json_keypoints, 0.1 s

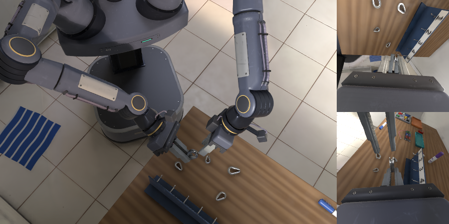R 629 59 116, 67 51 -54, 73 -59 35, 9. L 632 112 164, 7 -49 -87, 75 -55 37, 26. Camera 887 -70 1105, -38 11 -92, 29 96 -1
{"right": {"points": [548.9, -2.3, 180.4, 618.8, 67.6, 110.8, 640.0, 50.4, 121.0]}, "left": {"points": [623.2, 171.2, 267.9, 649.0, 99.2, 172.6, 614.3, 124.7, 155.2]}}

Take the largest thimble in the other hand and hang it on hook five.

{"right": {"points": [538.1, -45.4, 166.6, 617.1, 22.5, 106.1, 630.3, 8.3, 110.8]}, "left": {"points": [611.1, 186.0, 311.2, 636.7, 114.1, 215.7, 602.0, 139.7, 198.5]}}
